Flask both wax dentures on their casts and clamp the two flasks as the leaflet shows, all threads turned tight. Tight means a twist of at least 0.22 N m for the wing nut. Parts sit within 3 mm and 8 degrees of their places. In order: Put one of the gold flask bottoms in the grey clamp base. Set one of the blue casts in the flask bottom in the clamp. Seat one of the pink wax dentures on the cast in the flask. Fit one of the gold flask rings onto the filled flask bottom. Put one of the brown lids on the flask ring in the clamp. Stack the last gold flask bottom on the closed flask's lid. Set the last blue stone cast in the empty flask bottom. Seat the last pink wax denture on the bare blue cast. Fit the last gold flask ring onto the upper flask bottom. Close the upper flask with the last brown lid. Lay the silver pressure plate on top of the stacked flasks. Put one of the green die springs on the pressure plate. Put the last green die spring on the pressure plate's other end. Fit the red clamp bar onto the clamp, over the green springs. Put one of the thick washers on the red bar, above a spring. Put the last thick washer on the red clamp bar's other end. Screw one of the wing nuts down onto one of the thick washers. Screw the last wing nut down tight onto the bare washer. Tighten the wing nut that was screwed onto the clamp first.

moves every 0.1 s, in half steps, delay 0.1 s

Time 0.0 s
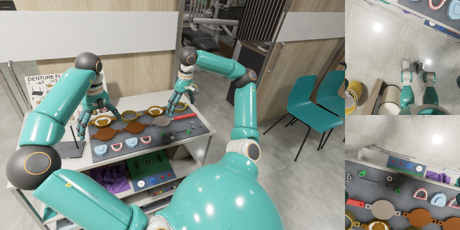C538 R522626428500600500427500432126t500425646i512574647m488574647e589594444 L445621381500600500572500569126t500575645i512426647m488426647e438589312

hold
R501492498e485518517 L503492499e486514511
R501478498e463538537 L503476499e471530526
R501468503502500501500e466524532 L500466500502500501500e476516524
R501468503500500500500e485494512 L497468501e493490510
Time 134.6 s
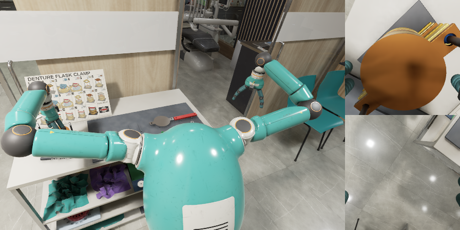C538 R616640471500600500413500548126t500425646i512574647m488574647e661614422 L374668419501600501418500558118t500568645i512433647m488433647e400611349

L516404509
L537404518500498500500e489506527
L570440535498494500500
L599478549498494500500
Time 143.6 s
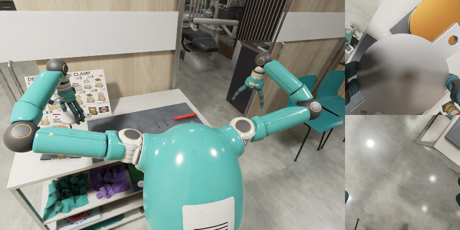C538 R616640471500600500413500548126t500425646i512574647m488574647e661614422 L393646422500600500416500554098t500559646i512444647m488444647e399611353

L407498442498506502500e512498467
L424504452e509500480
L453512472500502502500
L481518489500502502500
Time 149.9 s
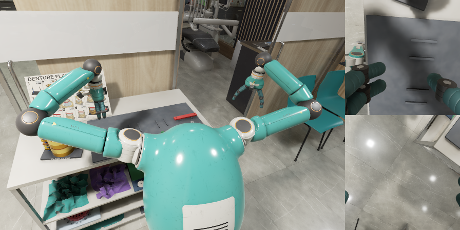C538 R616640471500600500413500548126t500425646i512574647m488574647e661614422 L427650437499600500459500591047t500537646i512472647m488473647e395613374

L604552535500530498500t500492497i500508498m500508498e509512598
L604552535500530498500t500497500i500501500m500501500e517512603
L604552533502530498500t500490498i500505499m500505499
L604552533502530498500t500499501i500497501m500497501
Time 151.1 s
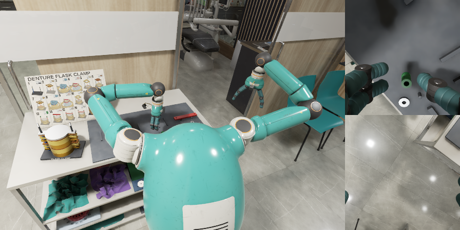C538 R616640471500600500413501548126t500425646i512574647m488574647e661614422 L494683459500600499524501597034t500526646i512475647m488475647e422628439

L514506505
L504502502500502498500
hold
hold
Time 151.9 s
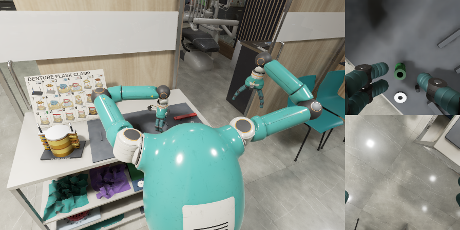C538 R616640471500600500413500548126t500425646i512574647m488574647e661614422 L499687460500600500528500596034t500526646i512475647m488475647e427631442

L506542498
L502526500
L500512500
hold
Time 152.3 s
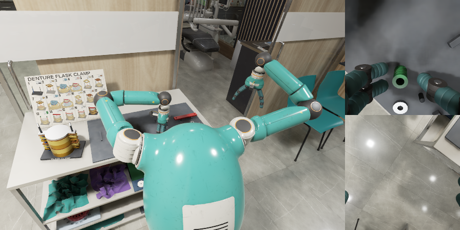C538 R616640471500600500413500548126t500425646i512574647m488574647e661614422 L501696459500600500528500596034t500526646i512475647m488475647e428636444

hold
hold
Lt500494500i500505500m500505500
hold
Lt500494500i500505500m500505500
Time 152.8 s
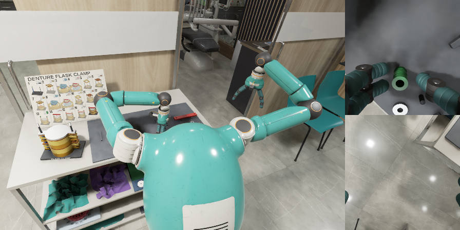C538 R616640471500600500413500548126t500425646i512574647m488574647e661614422 L501696459500600500528500596029t500523646i512477647m488478647e428637444

Lt500494500i500505500m500505500
Lt500494500i500505500m500505500
Lt500494500i500505500m500505500
Lt500494500i500505500m500505500
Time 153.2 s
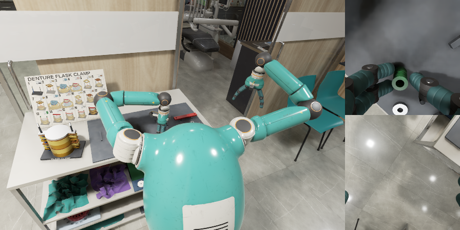C538 R616640471500600500413500548126t500425646i512574647m488574647e661614422 L501696459500600500528500596016t500516646i512483647m488483647e428637444

Lt500494500i500505500m500506500
Lt500500499i500505500m500501500
Li500506500m500500499
Lt500494498i500502499m500505498
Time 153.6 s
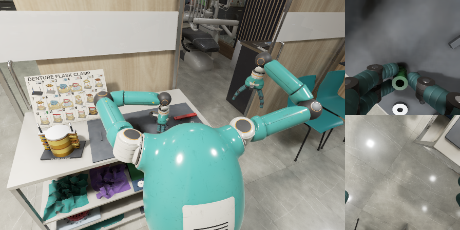C538 R616640471500600500413500548126t500425646i512574647m488574647e661614422 L501696459500600500528500596011t500514646i512488647m488485648e428637444

Lt500488496i500503498m500508497
Lm500509498
Lt500491497i500503498m500509497
Li500504498m500510496
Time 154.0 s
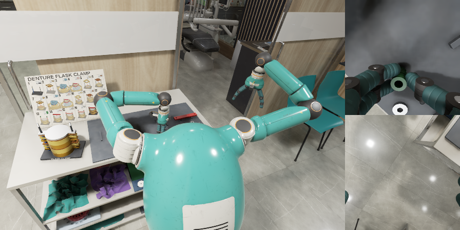C538 R616640471500600500413500548126t500425646i512574647m488574647e661614422 L501696459500600500528500596007t500511645i512489646m488485648e428637444

Lm500511496
Li500503499
hold
Lt500491496m500511496
L500494500
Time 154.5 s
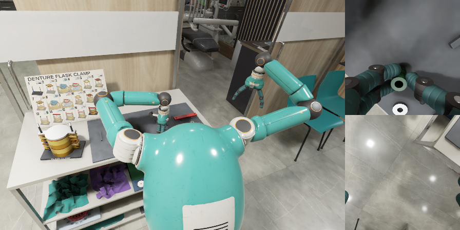C538 R616640471500600500413500548126t500425646i512574647m488574647e661614422 L501696459500600500528500596007t500511646i512490646m488485647e428637444

L500482500
L492460498500498500500i500504499m500512496
L478438493500492502500t500490496
L451430484500484500500
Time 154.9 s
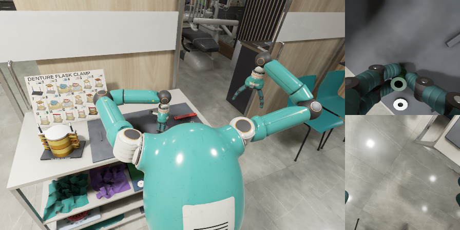C538 R616640471500600500413500548126t500425646i512574647m488574647e661614422 L500692459500600500527500596007t500511645i512490646m488485647e428634443

L421438474500474500500e431454439
L400444467500466500500i500504498m500513495e420456418
L394446465500464500500e419462404
L394446467498464500500e427464393
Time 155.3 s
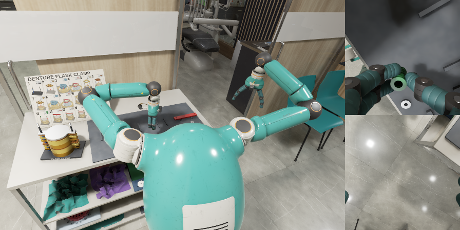C538 R616640471500600500413500548126t500425646i512574647m488574647e661614422 L484677454500600501508499600006t500511645i512490646m488485647e414625430

L394448465498464500500
L394446465498464502500
L394448465498464502500
L394448467500464502500
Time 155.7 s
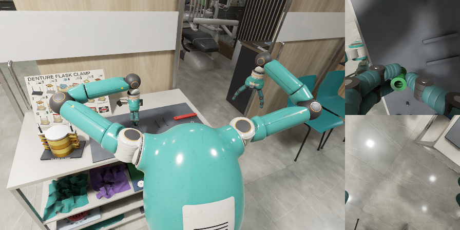C538 R616640471500600500413500548126t500425646i512574647m488574647e661614422 L461666446500600500481500598006t500511645i512491646m488485647e399617405

L394448467500464500500
L394448467498464500500
L392448465498464502500
L392452465498462502500
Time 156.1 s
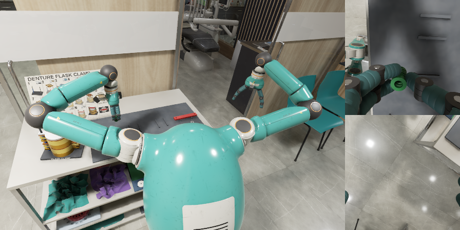C538 R616640471500600500413500548126t500425646i512574647m488574647e661614422 L437654438500600500455500589006t500511645i512491646m488485647e395614380

L390458465500462502500
L388464465500462502500
L388472463500462502500
L394480465500464500500e508500460
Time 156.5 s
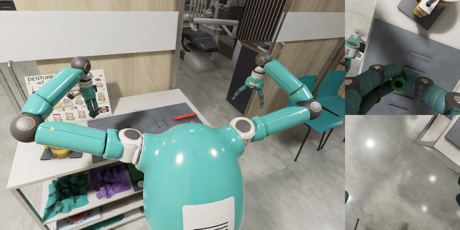C538 R616640471500600500413500548126t500425646i512574647m488574647e661614422 L413644430500600500431500572006t500511645i512491646m488485647e396612362

L406486471498468502500i500503499m500514495
L429490479498476502500
L455496486500484502500
L476496493500492502500
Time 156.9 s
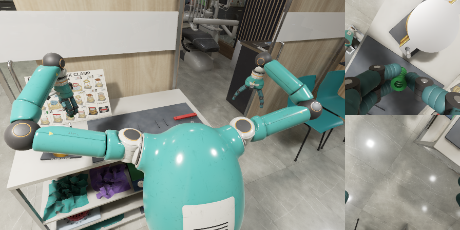C538 R616640471500600500413500548126t500425646i512574647m488574647e661614422 L393641423500600499416501554006t500511645i512491646m488485647e398611355

hold
hold
hold
hold
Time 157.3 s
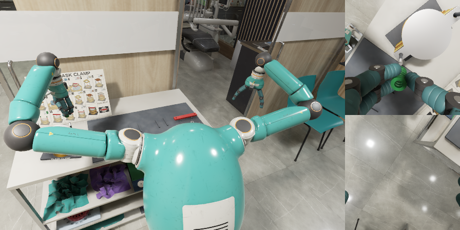C538 R616640471500600500413500548126t500425646i512574647m488574647e661614422 L390640422500600499414500551006t500511645i512491646m488485647e398611354

L500514500
L500528500
L502536502
L502538502
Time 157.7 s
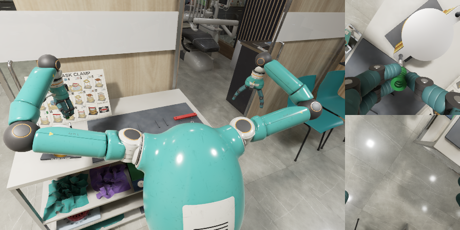C538 R616640471500600500413500548126t500425646i512574647m488574647e661614422 L390643422500600499414500551006t500511645i512491646m488485647e399611353

L500530500
L500520500
L500510500
hold
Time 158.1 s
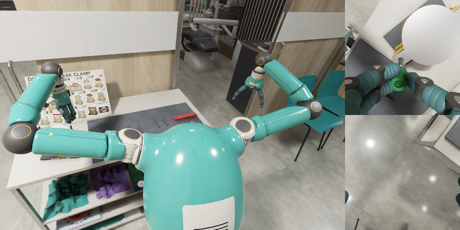C538 R616640471500600500413500548126t500425646i512574647m488574647e661614422 L390650422500600499414500551006t500511645i512491646m488485647e399611351

hold
L500508500m500515494
L500518500
L500534500500498500500
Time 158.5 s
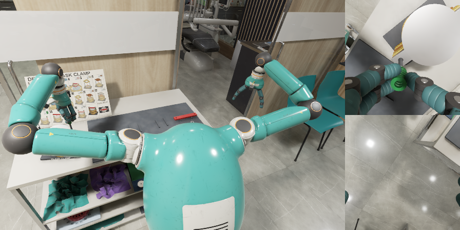C538 R616640471500600500413500548126t500425646i512574647m488574647e661614422 L390651422499600499414500551006t500511645i512491646m488485647e399611351

L500546500
L500546500
L500538500e500506494
L502526500
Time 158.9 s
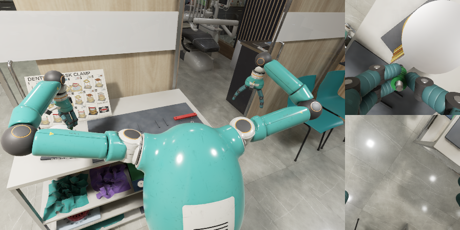C538 R616640471500600500413500548126t500425646i512574647m488574647e661614422 L390660422499600499413500550006t500511645i512491646m488485647e400611349

L502514500
L500508500
hold
hold
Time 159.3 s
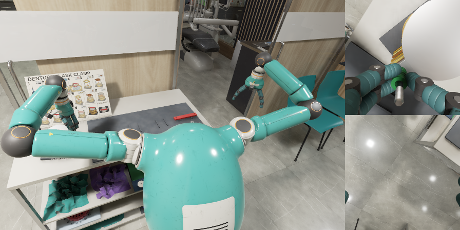C538 R616640471500600500413500548126t500425646i512574647m488574647e661614422 L390663422499600499413500550006t500511646i512491646m488486647e400611349

hold
Lt500495498i500501500m500507497
Lt500501500i500501500m500501500
Lt500502500i500498500m500499500
Lt500502500i500497500m500497500
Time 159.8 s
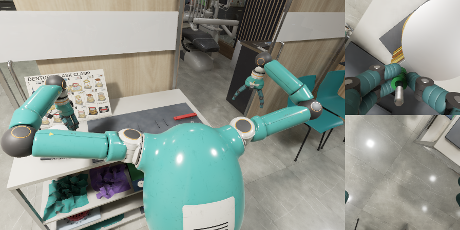C538 R616640471500600500413500548126t500425646i512574647m488574647e661614422 L390663422499600499413500550007t500512646i512491646m488485647e400611349

Lt500503500i500495500m500496500
Lt500509500i500490501m500493500
Lt500511500i500486501m500492500
Li500490500m500495499
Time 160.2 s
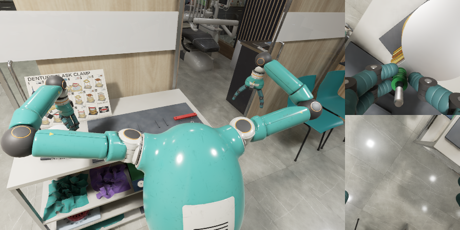C538 R616640471500600500413500548126t500425646i512574647m488574647e661614422 L390664422499600499413500550017t500517646i512485646m488480647e400611349

Li500495500
hold
hold
hold
L500486500i500499500
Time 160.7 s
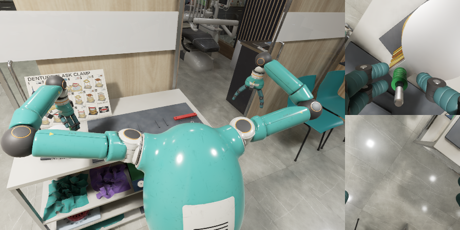C538 R616640471500600500413500548126t500425646i512574647m488574647e661614422 L390664422499600499413500550033t500525646i512476646m488476646e400611349

L500470500
L502446500
L510426504500504500500
L545430514500512500500
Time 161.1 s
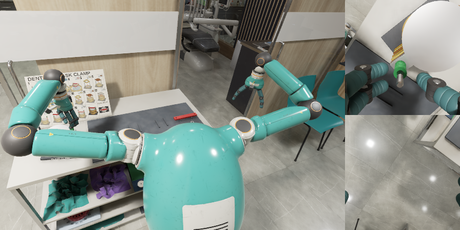C538 R616640471500600500413500548126t500425646i512574647m488574647e661614422 L390655422499600500414500550033t500525646i512475646m488476646e400611349

L581450526500520500500
L604476533500526500500
L614496536498530500500
L616510536498530498500
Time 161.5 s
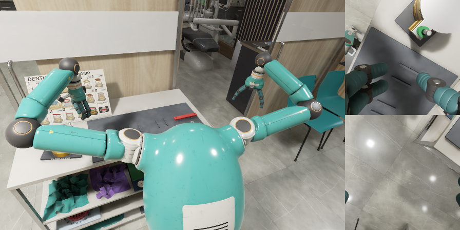C538 R616640471500600500413500548126t500425646i512574647m488574647e661614422 L408646428499600500423499564033t500525646i512475646m488476646e398611357

L614520536500530498500
L614528534500530498500
L612534535500530498500e499506594
L612536535500530498500
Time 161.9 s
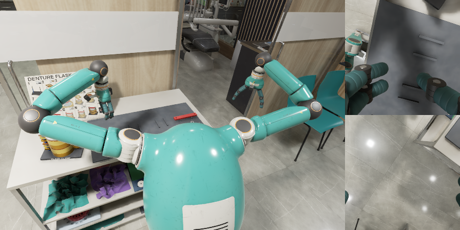C538 R616640471500600500413501548126t500425646i512574647m488574647e661614422 L434650436499600499440500580033t500525646i512475646m488476646e395613374

L612536535502528498500
L610538535500528498500
L610538535500528498500
L610538535500528498500
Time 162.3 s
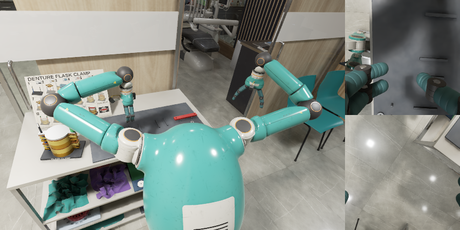C538 R616640471500600500413500548126t500425646i512574647m488574647e661614422 L459659444499600499459500591033t500525646i512475646m488476646e398615400

L612538535500530500500e562512617
L612536535502530500500
L610536535502528498500
L610538535500528498500
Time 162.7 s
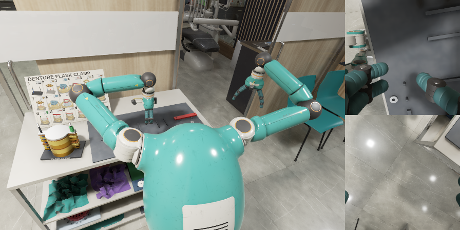C538 R616640471500600500413501548126t500425646i512574647m488574647e661614422 L484667452499600500480500598033t500525646i512475646m488475646e412618426

L610538535500528498500
L612536535502530498500
L612536535502530498500
L610538535502528500500e603516549
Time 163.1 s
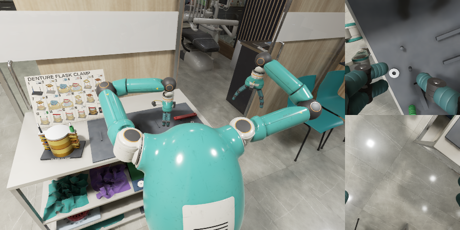C538 R616640471500600500413501548126t500425646i512574647m488574647e661614422 L508675460500600499503501600033t500525646i512475646m488475646e433624445

L608536535502528500500
L596532531502526498500
L579528526502520498500
L555518517502514498500
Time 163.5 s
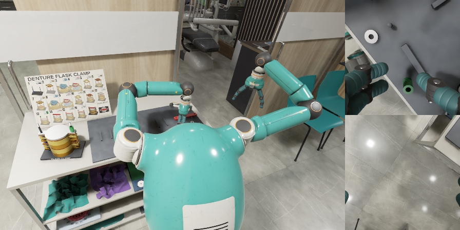C538 R616640471500600500413501548126t500425646i512574647m488574647e661614422 L531683467499600500523501597033t500525646i512475646m488475646e456628454

L533510510500510498500
L514504505
hold
L498500500502500500500
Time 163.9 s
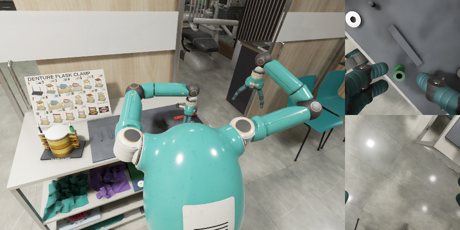C538 R616640471500600500413500548126t500425646i512574647m488574647e661614422 L537685469500600499528501596033t500525646i512475646m488475646e464630456

hold
L500500500
L508508498
L516518495
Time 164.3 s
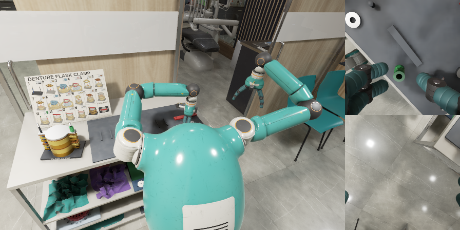C538 R616640471500600500413500548126t500425646i512574647m488574647e661614422 L537686469500600500528500596033t500525646i512475646m488475646e464629456

L516534495500498500500
L512546495
L506542496
L502528500
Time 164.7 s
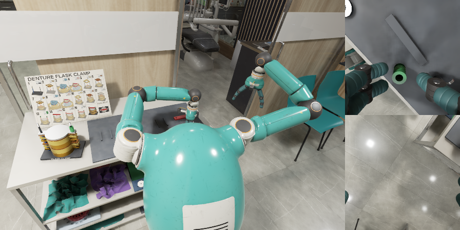C538 R616640471500600500413500548126t500425646i512574647m488574647e661614422 L540694468500600500527500596033t500525646i512475646m488475646e467633456

L500514500
hold
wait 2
Lt500494499i500505500m500504500
hold
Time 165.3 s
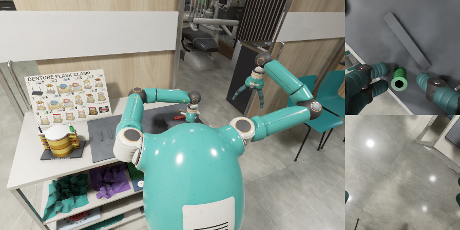C538 R616640471500600500413500548126t500425646i512574647m488574647e661614422 L540696468500600500527500596033t500525646i512475646m488475646e467636456

Lt500494500i500505500m500504500
Lt500496500i500505500m500504500
Lt500496500i500505500m500504500
Lt500495500i500505500m500504500
